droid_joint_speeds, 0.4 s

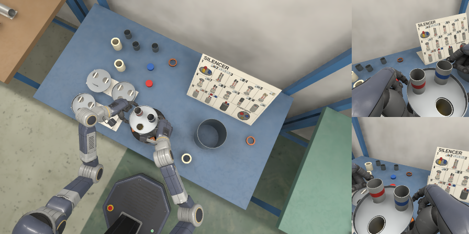R joints 8 51 -51 82 29 -68 61, 586 75 215, 0 52 -86, 100 -2 -1, 50, tips 11 3 124, 13 91 126, 6 44 66, -9 40 58, -21 40 53. L joints 10 38 6 87 29 -92 4, 586 197 217, 0 -47 -88, -100 0 0, 51, tips 12 -2 125, 12 -92 125, 6 -45 63, -10 -43 56, -22 -41 51. Torso joints 590. Base. Camera 494 -79 1260, 16 7 -98, 45 -89 1

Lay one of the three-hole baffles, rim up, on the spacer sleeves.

[0.01, -0.03, -0.01, 0.00, -0.02, 0.04, -0.02, 0.64, 0.003, -0.001, 0.000, -0.003, 0.007, -0.002, 0.000, 0.003, -0.004, -0.002, 0.002, -0.001, 0.000, 0.000, 0.000, 0.00, -0.02, 0.00, 0.00, 0.00, 0.02, -0.01, 0.62, -0.001, -0.003, 0.000, 0.000, -0.003, 0.000, 0.000, 0.000, 0.000, 0.000, 0.000, 0.000, 0.000, 0.000, 0.000, 0.000, 0.000, 0.000, 0.000]
